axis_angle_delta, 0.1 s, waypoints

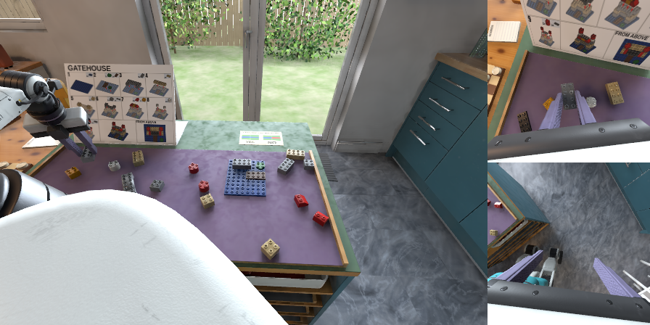R 360 -270 347, 0 0 -100, 0 -100 0, 128. L 108 806 85, 12 33 -94, 93 -38 -1, 30. Base. Head 48 41. Camera 126 63 503, 51 56 -66, 74 -67 0

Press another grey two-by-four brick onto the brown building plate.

right position: 0.0 0.0 -0.1
left position: 6.5 -6.8 -0.1; rotation: -0.37 -0.08 -0.93 2.0; gripper: 0.1
head: -0.9 -0.1
